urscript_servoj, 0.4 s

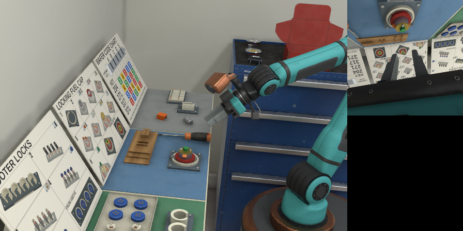R joints -16 -29 132 -24 30 31, 515 81 962, 77 1 -64, 0 100 0, 30. Camera 905 1481 1627, -17 -90 -41, -99 16 5
servoj([-0.2743, -0.5114, 2.3041, -0.4182, 0.5247, 0.5439])
rq_move(185)

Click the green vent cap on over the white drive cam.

servoj([-0.2918, -0.5496, 2.2972, -0.4080, 0.5743, 0.5366])
